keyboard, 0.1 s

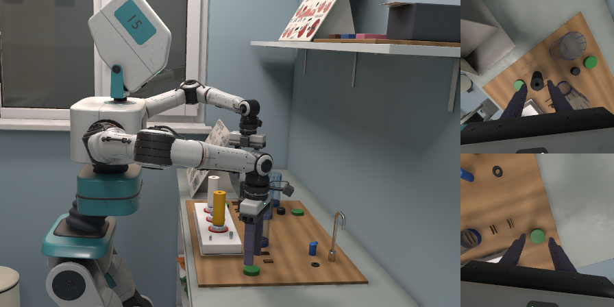R 86 560 1266, 0 100 0, -34 0 -94, 59. L 80 487 1815, 0 100 0, 94 0 -34, 53. Base. Camera 619, 1 22 98, 100 -5 0

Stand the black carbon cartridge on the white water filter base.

L> d1 f9
